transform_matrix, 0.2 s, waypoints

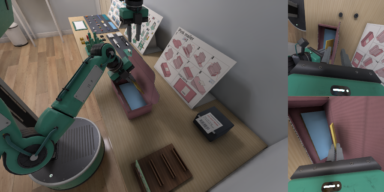R 554 -128 128, 56 7 -83, 82 11 56, 4. L 590 -28 293, -1 0 -100, 99 14 -1, 30. Base. Camera 421 -621 569, 26 63 -74, 94 -32 5
right matrix: -0.134 0.819 0.558 0.554 0.991 0.113 0.071 -0.128 -0.005 0.562 -0.827 0.128; gripper: 0.004
left matrix: -0.138 0.990 -0.011 0.590 0.990 0.138 0.003 -0.028 0.005 -0.011 -1.000 0.293; gripper: 0.030
base: 0.000 0.000 0.000

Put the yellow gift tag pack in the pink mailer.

right matrix: -0.135 0.816 0.562 0.553 0.991 0.112 0.075 -0.124 -0.002 0.567 -0.824 0.127; gripper: 0.000
left matrix: -0.138 0.990 -0.011 0.590 0.990 0.138 0.004 -0.029 0.005 -0.010 -1.000 0.293
